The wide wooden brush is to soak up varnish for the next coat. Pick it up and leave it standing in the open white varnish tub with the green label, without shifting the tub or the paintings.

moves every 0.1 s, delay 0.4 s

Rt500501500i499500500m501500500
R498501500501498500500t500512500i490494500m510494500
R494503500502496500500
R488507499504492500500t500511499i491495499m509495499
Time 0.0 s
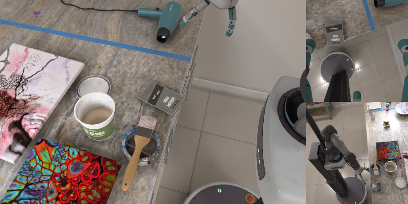C553 R538607397480592534590504543119t500431623i559534623m441534623e569513344

R483510498506488500500t500507499i491495499m509495499
R479512497507485500500t500506500i490494500m510494500
R476513495508483500500t500505500i489494500m511494500
R475514493509482500500t500505500i489494500m511494500
R475513491509482500500t500506500i490494500m510494500
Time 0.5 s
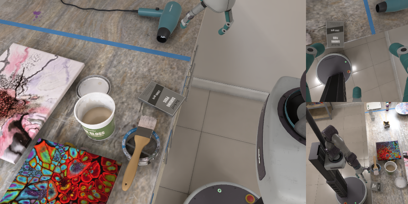C553 R535609397477590536586502551098t500444623i548528623m452528623e568514345

R476513489509482500500t500508500i495497500m505497500
R476513488509482500500t500509500i496498500m504498500
R476513487509482500500t500509500i496498500m504498500
R477513485509483500500i499500500m501500500
R478513484509483500500t500507499i489494498m511494498
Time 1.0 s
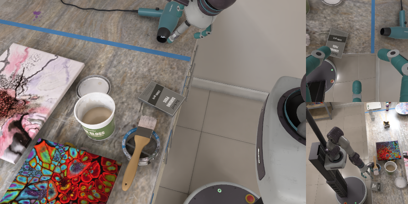C553 R522615394466585541566491574069t500453623i533519623m467519623e560517350

R478513483509482500500t500504500i498499500m502499500
R479513481509482500500t500509498i489494497m511494497
R480513480509483500500t500501501i503502501m497502501
R481513479509483500500
R482513478510482500500t500497501
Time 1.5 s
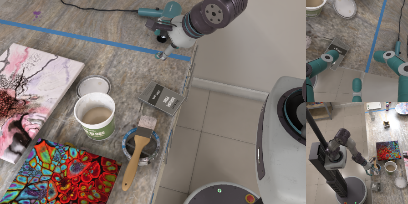C553 R510622387454578542539476589051t500465623i527516623m473516623e550523353

R483513477510482500500
R484513477510483500500
R485514476510483500500
R487514474510483500500
R488514473510483501500
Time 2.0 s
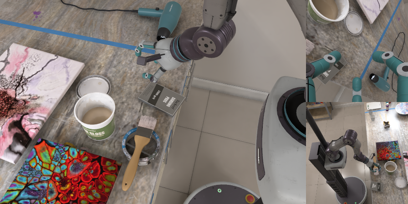C553 R500629377442572538510460591052t500467623i528516623m472516623e538531353

R489513473510483501500
R491514473510483501500
R493514473511483501500
R494515472511483501500
R496515472511484501500
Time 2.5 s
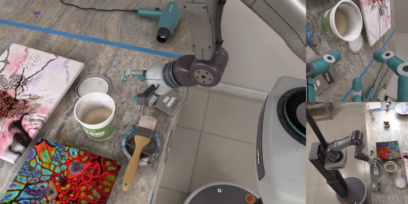C553 R491637362430565530480442579053t500467623i529517623m471517623e524544349

R498516472511484502500
R500516471511484502500
R502516471511484502500
R504517472511484502500
R506519472511484502500
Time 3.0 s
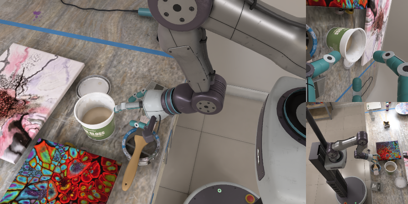C553 R488645348421558521461427556053t500467623i529517623m471517623e514559342

R509520473512484503500
R513521475512485503500
R515521478511486503500
R515519483508489502500
R513515489506492502500
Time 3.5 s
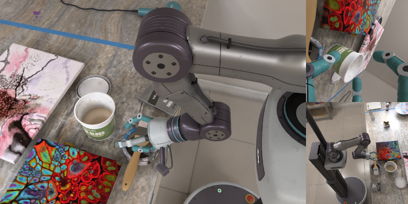C553 R489654333415552509451417526053t500467623i529517623m471517623e508577331

R509509494
R504504498501498500500
hold
hold
hold
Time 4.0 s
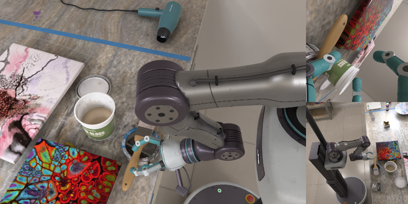C553 R495663324412548501452413506053t500467623i529517623m471517623e508592325

hold
R501499502
R502499502
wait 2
R501501502t500501500i499499500m501499500
R501508502t500503500i495497499m505497499
R501516501t500512497i484491495m516491495
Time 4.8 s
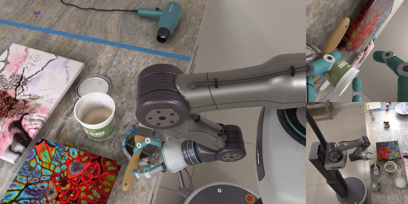C553 R496663324413549501451413505053t500467623i529517623m471517623e508593324

R497525501t500504499i494497499m506497499
R493530501t500514496i484491494m516491494
R488527501t500497501i506503502m494503502
R486519501500500500500t500496502
R487512502
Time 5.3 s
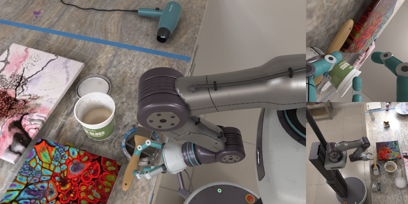C553 R496667324413549501452413505042t500471623i524514622m476514622e509597324

R490507502
R495503502
hold
hold
hold
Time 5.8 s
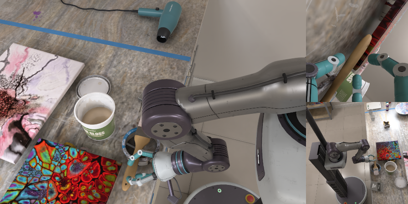C553 R489679324412548501452412505041t500472623i523513623m477513623e510603324

hold
R500499501t500505500i496498501m504498501
hold
Rt500505500i496498500m504498500
Rt500505500i495497500m505497500
Rt500505500i495497500m505497500
Rt500505500i495497500m505497500
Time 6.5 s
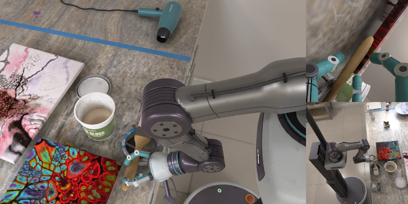C553 R488680324413548501452413505037t500475623i522513624m478513624e510603324

Rt500506500i495497500m505497500
Rt500501500i495497500m505497500
Ri495497500m505497500
Ri494497499m506497499
Ri494497499m506497499
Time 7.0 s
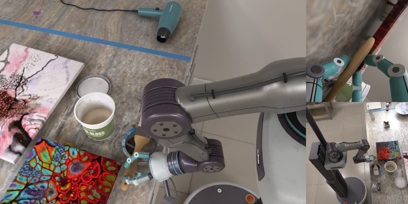C553 R488680324413548501452413505025t500481624i517510624m483510624e510603324

Ri494497499m506497499
Ri495497500m501499500
Rt500505498i497498498m504498498
Rt500510496i492495495m509494494
Rt500515493i487492490m515491490
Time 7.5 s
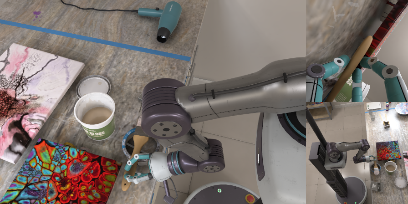C553 R488680324412548501452413505015t500480624i510506623m489506624e510603324

Rt500516493i486492490m515491490
Ri489493492m512492492
R501499501t500515493m511493492
R500492501i490493493m510493493
R500484501i490493493m510493493
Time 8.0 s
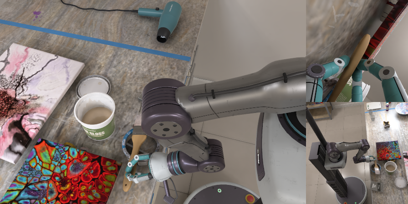C553 R488680324412548501452413505007t500481623i505503621m494503621e510603324

R499473501i491493493m512493491
R496463502499501501500t500516493i491493493
R492454503497502503500i488493491
R488450504496503504500
R483449506494504505500
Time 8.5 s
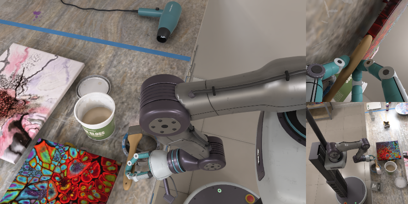C553 R487675324413549501451413505006t500481623i505503621m495503621e509600324

R479450508492506507500
R476453510489507509500
R474457511487508510500
R474463511486508511500
R476468512486507511500
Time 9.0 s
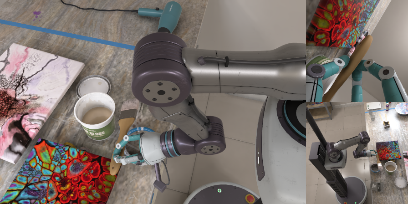C553 R481651325410544502457411514006t500481623i505503621m496503621e508577325

R479471512486507510500
R481474512485507510500
R483477513485506511500
R485480513485506511500
R486483513485505511500
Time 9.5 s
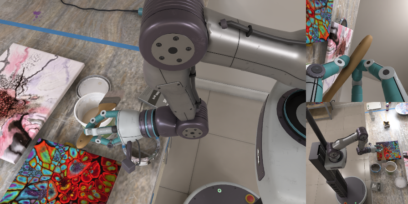C553 R466629331404527507479412543006t500481623i505503621m496503621e512558329

R487485513485504511500
R488489513485504512500
R490493514485503512500
R492497513486503511500
R494500512488502509500
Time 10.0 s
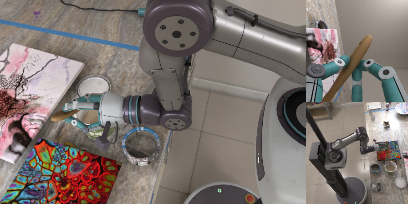C553 R458618337401510511500426567006t500481623i505503621m496503621e513556332

R496502509491501507500
R498503507494501505500
R500502504497500503500
hold
R502500501
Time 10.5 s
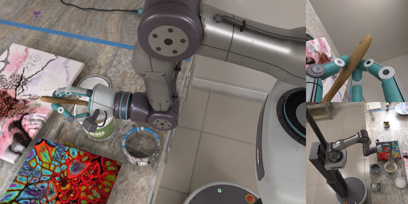C553 R453617343401495515515445582006t500481623i505503621m496503621e511563335

hold
hold
hold
R502499502
R503499502
hold
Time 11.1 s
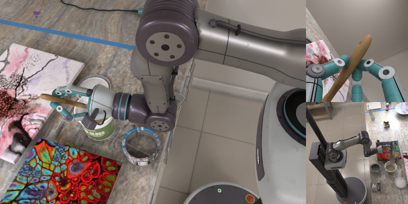C553 R452617344401493515517447583006t500481623i505503621m496503621e511565335

R502499501
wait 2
R502506502501500498500
R504514504501501497500
R505524506502501496500
R506533508502502496500
R506540509503502497500
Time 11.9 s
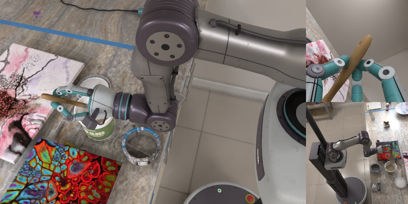C553 R453618344401494516517447583006t500481623i505503621m496503621e510565335

R506542509503502498500
R505539509502502499500
R504534507
R504526505501501500500
R504519505501501500500
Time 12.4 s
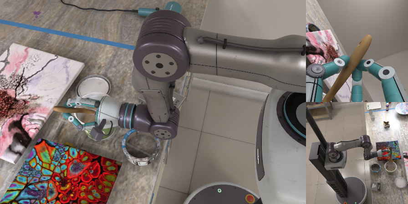C553 R454634347402498518516443580006t500481623i505503621m496503621e509576337

R503513504
R502509503
R502504502
hold
hold
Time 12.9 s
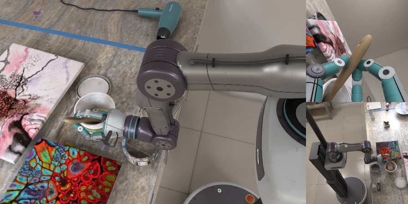C553 R456650350402498520518441579006t500481623i505503621m496503621e510594339

hold
Rt500508497i494496496m506496496
Rt500499500i499500500m501500500
Rt500498500i502501500m498501500
Rt500496500i504502500m496502500
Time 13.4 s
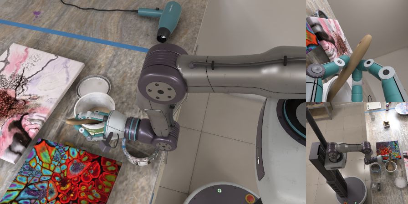C553 R456651350402498521518441579006t500481623i505503621m496503621e510595339

Rt500491500i513508501m487507501
Rt500478499i524514502m476514502
Ri524514502m476514502
Rt500490499
Rt500500499i509505500m491505500
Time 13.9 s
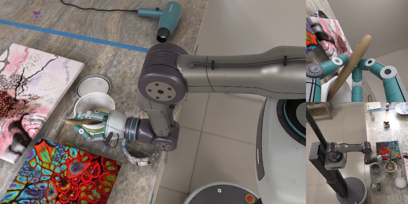C553 R456651350402498521518441579016t500476624i509505621m491505621e510595339

Rt500503500
hold
hold
hold
hold
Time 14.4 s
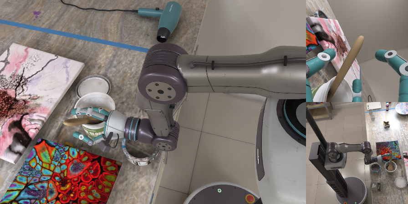C553 R456651350402498521518441579063t500460623i532519623m468519623e510595339

R504499500500500499500
R510498499500500498500
R516494498499500495500
R521489497498500492500
R525482497498500489500
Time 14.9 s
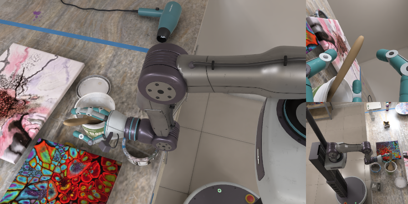C553 R456651350402499521517441579063t500461623i533519623m467519623e510595339

R528474496497500486500
R527470496497500485500
R523470497497500485500
R517475498498500487500
R512482499498500491500
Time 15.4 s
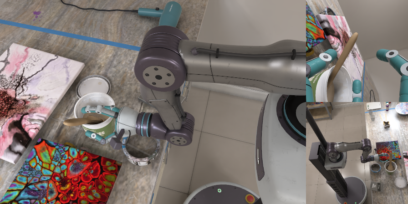C553 R467644348403516520507441581063t500461623i533519623m467519623e509580339

R507489500499500495500
hold
hold
hold
hold
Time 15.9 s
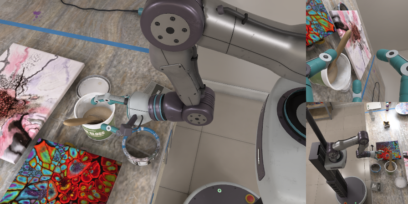C553 R475634346409536519496444583063t500461623i533519623m467519623e513559338

R501499501
hold
hold
hold
hold
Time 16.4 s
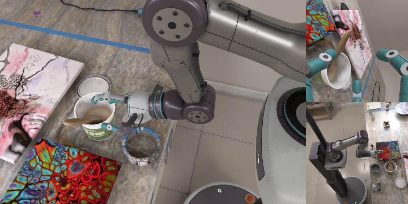C553 R475634346409536519496444583063t500461623i533519623m467519623e513558338

hold
hold
hold
hold
hold
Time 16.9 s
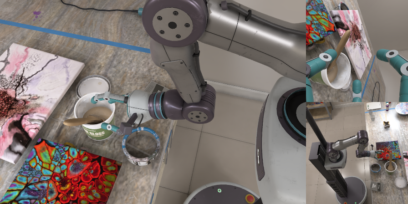C553 R475633346409536519496444583063t500461623i533519623m467519623e513558338

done
